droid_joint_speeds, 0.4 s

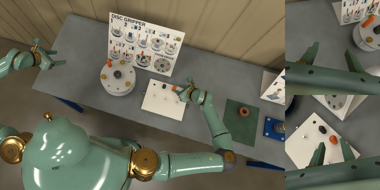R joints 75 84 -87 104 -85 48 -51, 472 -388 960, 42 44 -79, 72 -70 -1, 38. L joints 113 71 -103 119 -106 59 -5, 505 251 1109, 50 -41 -76, -63 -78 0, 66. Torso joints 351. Base. Camera 106 -219 2007, 28 3 -96, 13 -99 1

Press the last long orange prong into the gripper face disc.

[-0.06, -0.08, -0.03, -0.05, -0.01, -0.10, 0.03, 0.66, 0.00, 0.00, 0.00, 0.00, 0.00, 0.00, 0.00, 0.40, 0.000, 0.000, 0.000, 0.000]
